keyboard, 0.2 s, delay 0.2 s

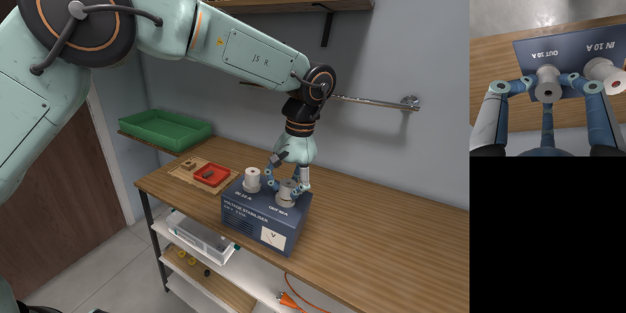R 141 325 419, 0 100 0, -33 -1 94, 39, tips 0 -27 147, 24 14 147, -24 14 147. Base. Camera 486, 1 50 87, 100 -2 0

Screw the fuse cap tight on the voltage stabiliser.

> x18 thumb 0 7 -3 index -8 -5 -4 middle 8 -5 -4
